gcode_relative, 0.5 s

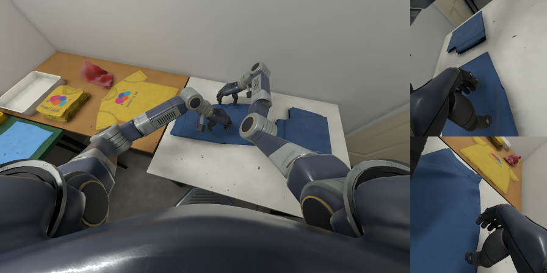R 624 -125 862, 0 0 -100, 18 98 0, 60, tips 15 9 124, 21 84 125, 4 84 126, -13 84 122, -28 87 109. L 431 -64 894, 1 0 -100, -7 100 0, 60, tips 15 -9 124, 21 -84 126, 4 -85 125, -13 -85 122, -28 -87 109. Base. Head 0 63. Camera 98 0 1474, 45 0 -89, 0 -100 0

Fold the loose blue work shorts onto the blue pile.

T1 G91 G1 X1.3 Y0.0 Z-12.9 A0.0 B0.0 C0.0 S59.8
T2 G91 G1 X-4.2 Y-16.3 Z-28.3 A0.3 B0.2 C-9.7 S60.1
